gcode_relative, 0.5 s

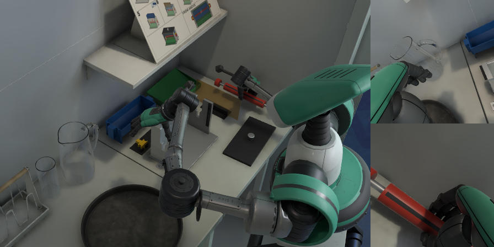R 339 -578 52, 0 -7 -100, -22 -97 7, 24, tips 16 29 124, 21 67 125, 4 68 125, -12 68 121, -28 66 110. L 536 -49 237, 0 0 -100, -100 0 0, 96, tips 15 12 123, 21 -106 124, 4 -106 125, -13 -107 122, -28 -104 102. Base. Camera 130 990 1360, 20 -69 -69, -94 -33 6

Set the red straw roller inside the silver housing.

T1 G91 G1 X50.7 Y34.3 Z93.2 A-4.3 B-1.5 C19.2 S8.5
T1 M100 (ring) -0.4 1.4 1.0
